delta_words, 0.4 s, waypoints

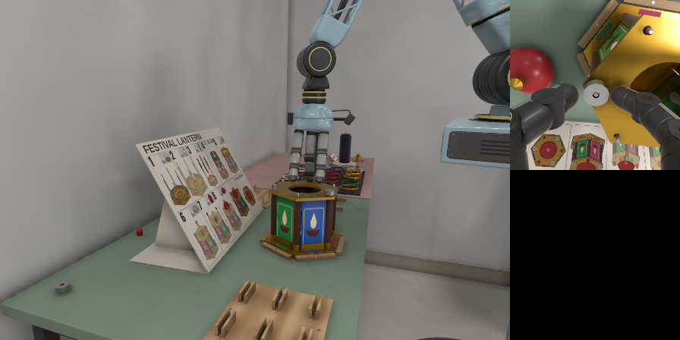R 148 189 850, 0 100 0, -25 0 -97, 31, tips 0 -28 175, 30 125 157, 0 26 178, -30 124 157. Camera 357, 0 21 98, 100 0 0

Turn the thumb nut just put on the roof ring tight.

R ccw 48 close 1t500500500i500499500m500499500r500500500
